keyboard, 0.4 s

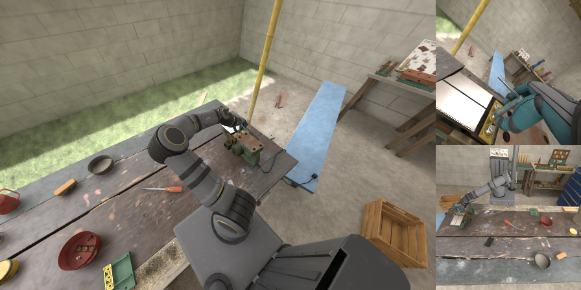R 122 586 578, 15 98 10, 88 -17 45, 26, tips 12 20 105, 20 59 105, 5 59 105. Base. Head -38 52. Camera 1559, 0 78 62, 100 0 0

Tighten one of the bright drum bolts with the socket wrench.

> r13 w1 k2 j3 z20 thumb 0 -13 0 index 0 12 -1 middle 0 12 0
